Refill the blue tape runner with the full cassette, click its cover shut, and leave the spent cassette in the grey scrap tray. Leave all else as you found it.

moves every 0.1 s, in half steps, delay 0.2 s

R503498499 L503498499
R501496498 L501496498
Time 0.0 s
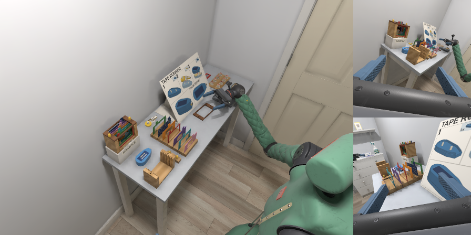C545 R551723505410507456456495590110e675810484 L471719316493507600599493507110e546808215

R501490498e497494501 L501490498e497492501
R501484498e497486501 L501484498e497486501
R503478499e498480499 L503478499e499478502
R503472499e498474499 L503472499e499474502
R503464499e497466501 L503464499e499466502
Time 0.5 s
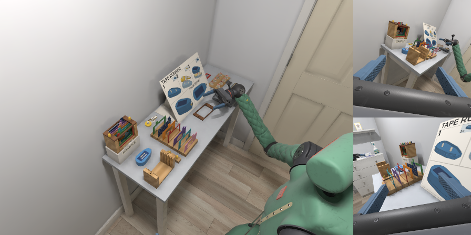C545 R551722505410507456456495590110e675809485 L471717316493507600599493507110e545806215

R501458498e497460501 L501458498e497460501
R501452498e496456502 L501452498e494454501
R503446499e497452505 L501448498e493452500
R503444499e496450507 L503444499e491450499
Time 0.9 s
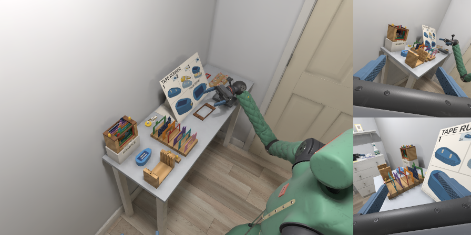C545 R551715505410507456456495590110e675802485 L471710316493507600599493507110e545800215

R501450498e495454504 L503448499e493454500
R501454498e496458502 L503454499e496456502
R503456499e497458501 L501458498e499458502
R503452499e496456502 L501454498e497456501
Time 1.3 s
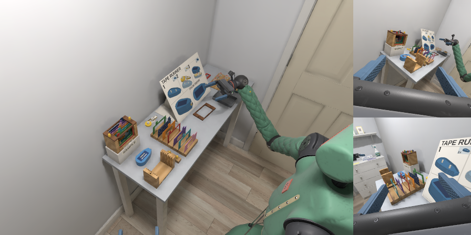C545 R551704505410507456456495590110e675792486 L471700316493507600599493507110e544790215

R503456499e497458501 L503456499e497456501
R501456498e497458501 L503456499e496458502
R501458498e496460500 L503458499e498460503
R503454499e496456502 L501454498e494456501
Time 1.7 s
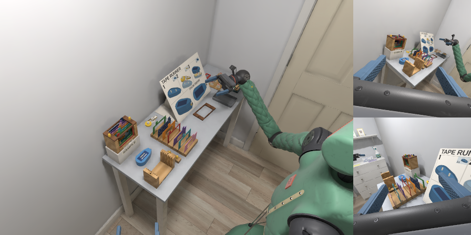C545 R551695505410507456456495590110e675783486 L471691316493507600599493507110e544780215

R503456499e497458501 L501456498e497458501
R503456499e497458501 L501456498e497458501
R501458498e496458500 L503458499e499458502
R503456499e496458502 L503456499e496458502
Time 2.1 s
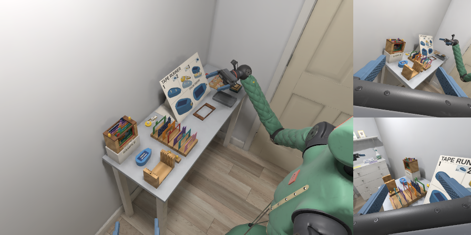C545 R551686505410507456456495590110e675774486 L471682316493507600599493507110e544772215

R503454499e496458502 L503454499e494456501
R503456499e496458502 L503456499e496458502
R501458498e496458500 L503458499e496458502
R501456498e496458500 L501456498e496458502
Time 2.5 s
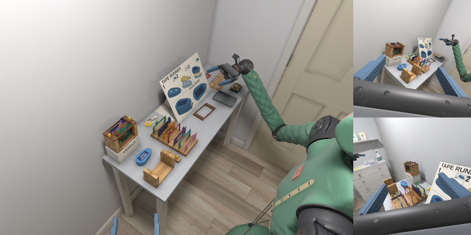C545 R551677505410507456456495590110e675765486 L471673316493507600599493507110e544763215

R503456499e496458500 L501458498e499458502
R503454499e496456502 L501454498e496456502
R503456499e496458502 L503454499e496456502
R503456499e497458501 L503456499e497456501
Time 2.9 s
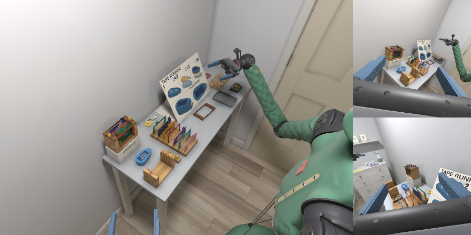C545 R551669505410507456456495590110e675756485 L471664316493507600599493507110e544754215

R501454498e496456502 L503456499e497456501
R501456498e496458502 L503456499e496458502
R503454499e496458502 L501454498e494456501
R503458499e496460500 L501456498e496458502
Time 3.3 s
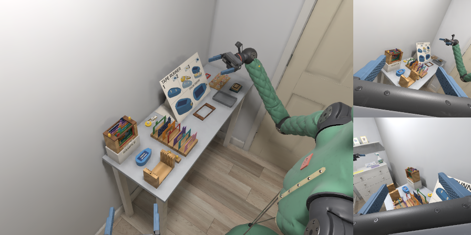C545 R551660505410507456456495590110e675747485 L471655316493507600599493507110e545745215

R503456499e496458500 L504456498e496458502
R503456499e496458502 L504456498e496458502
R503454499e496456502 L503456499e494456501
R501454498e496456502 L501454498e494454501
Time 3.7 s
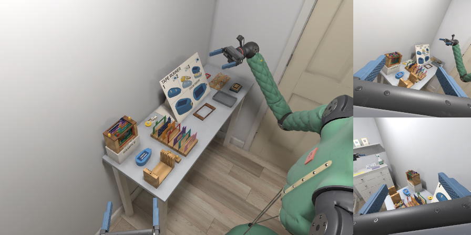C545 R551651505410507456456495590110e675738485 L471646316493507600599493507110e545736215

R501456498e496456500 L501454498e496456502
R504452498e494456501 L503452499e496454502
R504454498e494456501 L503454499e496456502
R503456499e496458502 L504456498e496458502
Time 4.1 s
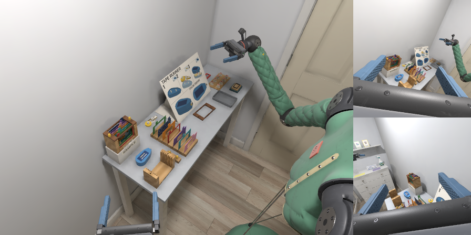C545 R551642505410507456456495590110e675729485 L471637316493507600599493507110e545727215

R503456499e496458502 L503456499e496458502
R503454499e496456502 L503456499e494456501
R501458498e496458500 L501458498e497458501
R501464498e496462495 L502464497e502462504
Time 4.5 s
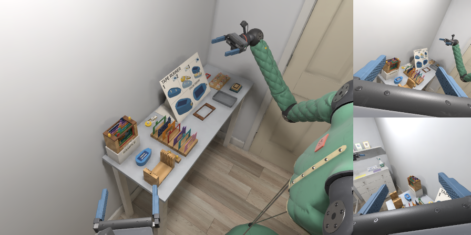C545 R551631505410507456456495590110e675718485 L471627316493507600599493507110e545716215

R503470499e497468493 L504470498e504468505
R503476499e497474498 L503476499e501474503
R503484499e496484502 L503484499e494484501
Re495492504 L501490498e492492502
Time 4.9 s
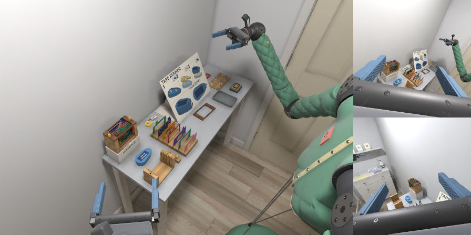C545 R551625505410507456456495590110e676711484 L471620316493507600599493507110e546709215

hold
hold
hold
R493502486503500495500 L506504509
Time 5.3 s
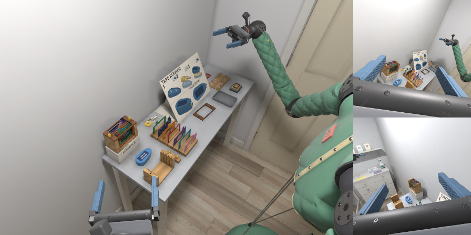C545 R551624505410507456456495590110e676710484 L471619316493507600599493507110e546708215

R480512473507500485500 L510514518502500501500
R463522457510502478500 L511528531
R453530448512502474500 L513538542502502501500
R441538436514502471500e483456544 L517548551503502499500
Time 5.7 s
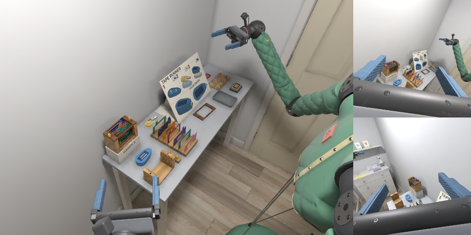C545 R549625502411512457456495590110e676708487 L472621318493507600600493507110e547709216

R435542432515502469500e468456546 L520554558503502499500
R432546428515502469500e456456546 L520560561503502502500
R435548427514500471500e445462541 L522560562
R437548431513500473500e432470532 L524558563502502501500
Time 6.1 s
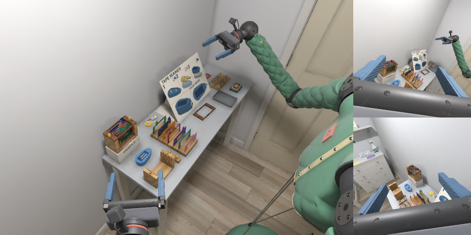C545 R536633490415534460456496590110e675699495 L474631328494505600600493506110e552715222

R436550430513500473500e418478523 L524560566502502501500
R436550433514498475500e411488512 L524560566502502501500
R435554432512496477500 L526562567502502501500
R435556432510496478500 L527564570
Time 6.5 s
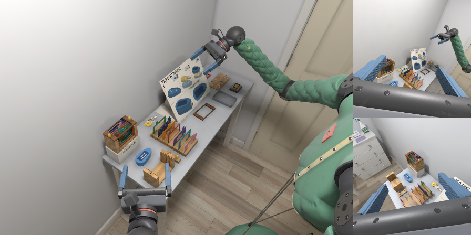C545 R522645475424555465455496589110e662693502 L479644343496503600600494505110e558723230

R437556435510496480500 L527562570502502501500
R440558438509496482500 L528562568e527528551
R440560438508494484500 L528562571502502501500
R439562439509492487500e417516466 L529564573
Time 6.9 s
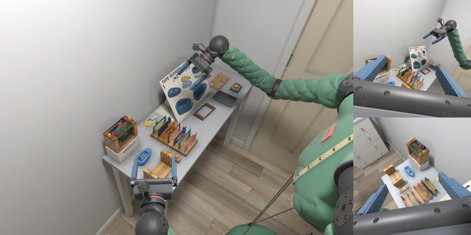C545 R508657461435569468452496588110e644692502 L484658358497502600600495503110e565729238

R439564444508492488460 L529564573500502500470
R440570442505492489460 L530564574500504500500
R442568446505490492464 L530562572
R443572449504488493500 L532562573501502503500e526522555
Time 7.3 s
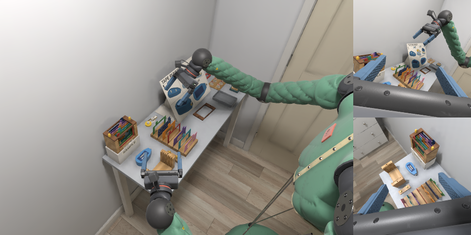C545 R494672449445577469447497585104e628695495 L489672374498501600600496502110e573735248

R444574450503488495500 L532562573501502503500
R445576453502488497500 L533562574
R447578454501486498500e456522455 L532562576499502502500
R449580457500486500500e461524453 L533560571499504502500
